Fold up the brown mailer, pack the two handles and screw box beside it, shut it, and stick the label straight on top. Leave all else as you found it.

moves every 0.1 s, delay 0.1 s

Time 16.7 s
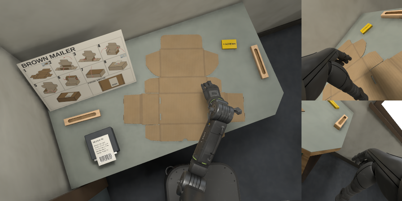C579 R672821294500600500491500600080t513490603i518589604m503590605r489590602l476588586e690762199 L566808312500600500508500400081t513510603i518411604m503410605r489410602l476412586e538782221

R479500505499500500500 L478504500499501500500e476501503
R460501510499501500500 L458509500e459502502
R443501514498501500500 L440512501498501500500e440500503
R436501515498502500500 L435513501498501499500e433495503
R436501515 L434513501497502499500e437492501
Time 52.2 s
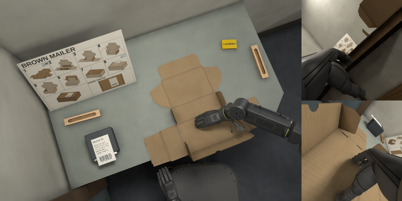C579 R567834286498600500404498472080t513492603i518589604m504590605r489590602l476588586e647763259 L520849229475569568524572435066t512500605i517422605m504422605r489421602l477420590e505773158

L493507526
L492507530
L493502525
Rt501502501 L496493515
L497484507
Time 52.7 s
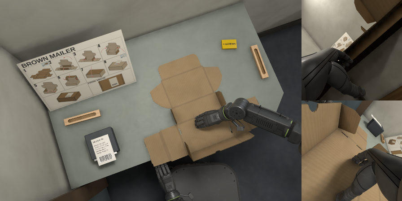C579 R567834286498600500404498472080t513492603i518589604m503590605r489590602l476588586e647763259 L517850238475569568524572435065t512500605i517422605m503422605r489421602l477420590e504775162

L498477503
Rm499495503 L498474501
L498471501500502500500
Rm500495503 L498469501500504500500
L499467501500506500500m499498500
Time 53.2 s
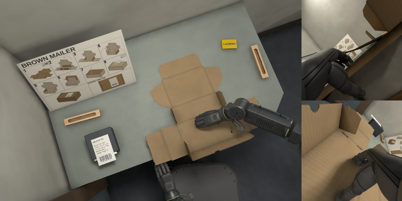C579 R567834286497600500404498472080t513492603i518589604m503590605r489590602l476588586e647763259 L517841238475569568524572435065t512500605i517422605m504422605r489421602l477420590e500771158

L500466502500508500500
L504465503500510500500e476478491
Rm500495502 L507465505500511500500m500498500
L511465506499511500500
L515466507498510500500t500498500i500501500m500502500r500502500l500502501
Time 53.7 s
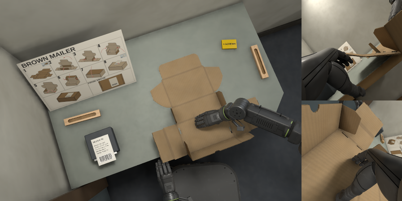C579 R567834286497600500404497473080t513492603i518589604m503590606r489590602l476588586e647763259 L518826239484570570516572432066t512500605i517422605m503421605r489421602l477420590e490763154

Rm501495501 L520467509496507499500t500495500i500503500m500502500
L523469511495504499500t501487500i500506500m500504500r500504500l500503501
L527473512495501499500t501476499i500512500m500507500
Rt500502500 L529477513t501474496i500514499m500510499
L530483513t499509500i501495500m500501500
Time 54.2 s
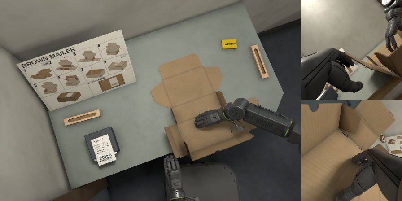C579 R566834286498600500404498473080t514492603i518589604m503589605r489590602l476588586e647763259 L527814243489574566511567427039t513482604i517433605m503427605r489425602l477424591e487758152

L528487510i501488500
L520489497498499499500i501485500
L512489482495497499500i501491499
L505488471492495498500
Rm501495503 L504488472490494498500
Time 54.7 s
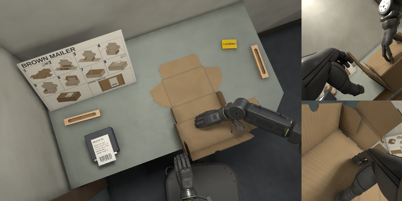C579 R567834286498600500404498473080t514492603i518589604m503590605r489590602l476588586e647763259 L536808240488578562514563424059t512495605i518421605m503426605r489425602l477424591e494759147

L511487496486496498500i500501500
R502505499500501498500t499509503i500497501m501493502r500497500l500498501 L520487525482498497500i499504501e529522503
R503487500500507498500t499515502i500492501m500490500r500492500l500494503 L527486549479501496500i499505501e537544525
R503465502500513499500t500517502i500488501m500488500r500488500l500492504 L531486558478503495500t500498500i500504500m500503500r500504500l500504501e539556546
R505447503500519502500t500512500i500488500m500489500r500488500 L533489558478504495500t500493500i500508500m500505500r500506500l500507501e541557562
